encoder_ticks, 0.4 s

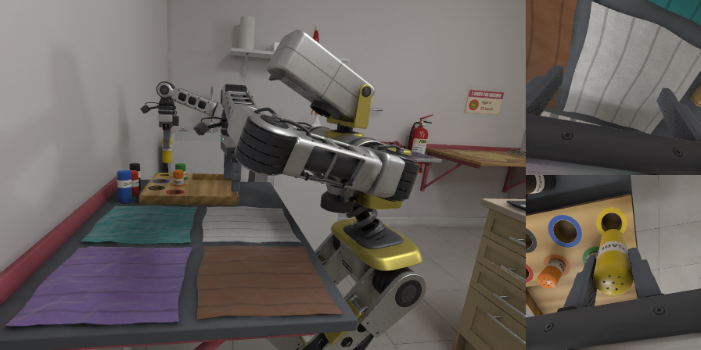R joints 105 50 -84 39 82 -109 -8, 513 -513 157, 0 0 -100, -6 -100 0, 35. L joints 102 12 -76 102 -75 103 -87, 342 -17 149, 0 0 -100, 0 -100 0, 110. Torso joints 270. Base. Camera 480 744 363, -27 -93 -25, -96 26 6
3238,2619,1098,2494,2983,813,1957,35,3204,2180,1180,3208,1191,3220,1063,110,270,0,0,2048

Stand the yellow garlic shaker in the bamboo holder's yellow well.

3193,2600,1104,2459,2981,857,1942,29,3204,2180,1180,3208,1192,3220,1062,110,270,0,0,2048
